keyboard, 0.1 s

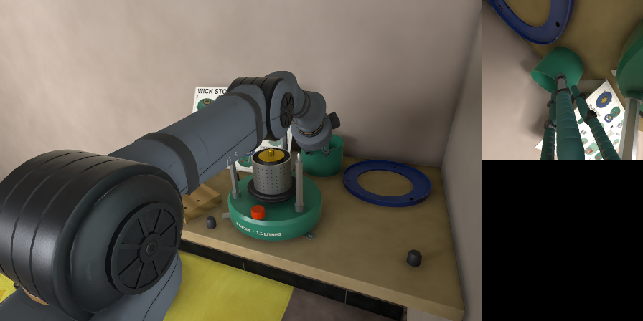R 200 415 820, 27 69 67, -26 73 -64, 39. Base. Camera 523, -5 46 88, 99 11 0

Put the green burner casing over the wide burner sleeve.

> f5 w1
